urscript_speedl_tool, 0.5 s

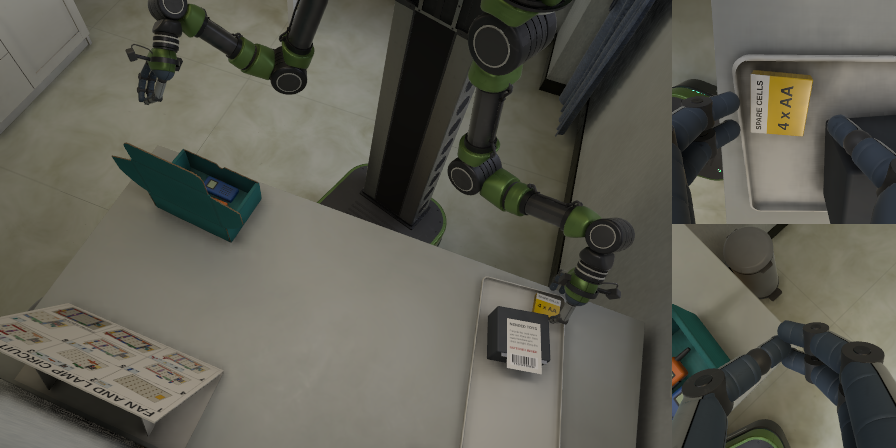R -445 923 874, -50 82 -27, -48 -1 88, 0, tips 0 -4 144, 12 4 146, -12 4 146. L 575 1065 393, 0 100 0, -35 0 -94, 65, tips 0 42 145, 12 -40 146, -12 -41 147. Base. Camera 1904, 4 87 49, 100 -4 0

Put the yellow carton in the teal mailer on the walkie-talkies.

speedl(in_tool([0.000, 0.000, 0.000, 0.00, 0.00, 0.00]), a=5) # right
rq_move(255) # right
set_thumb([0.000, 0.000, 0.000]) # right
set_index([0.000, 0.000, 0.000]) # right
set_middle([0.000, 0.000, 0.000]) # right
speedl(in_tool([-0.001, 0.002, 0.039, 0.00, 0.00, 0.00]), a=5) # left
rq_move(122) # left
set_thumb([0.000, 0.000, 0.000]) # left
set_index([0.000, 0.000, 0.000]) # left
set_middle([0.000, 0.000, 0.000]) # left
set_base([0.000, 0.000, 0.000])
